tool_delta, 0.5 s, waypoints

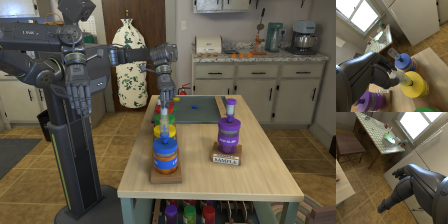R -249 262 686, 0 100 0, 32 0 -95, 81, tips 13 -10 103, 18 89 104, 3 90 105, -11 90 102, -24 88 86. L -24 351 891, 1 100 -4, -20 4 98, 16, tips 13 -24 104, 20 -53 106, 5 -52 105, -9 -36 47, -18 -35 43. Base. Camera 1447, -1 39 92, 100 2 0

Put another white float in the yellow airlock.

R500500500500500500500 L500500501500500502485t500497499i500502499m500501499r500501500l501501501 B500500500
